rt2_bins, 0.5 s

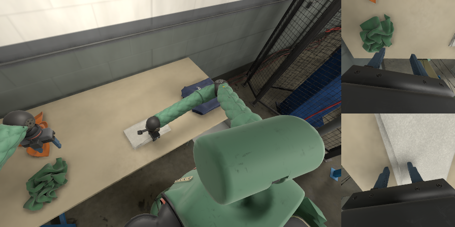R 538 -38 828, 11 -1 -99, 99 0 11, 49. L 638 465 1071, -9 2 -100, -26 -97 0, 68. Base. Camera 113 201 1828, 43 -38 -82, -56 -83 9

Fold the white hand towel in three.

0 128 129 122 128 128 128 141 128 128 128 128 128 128 97 128 128 128
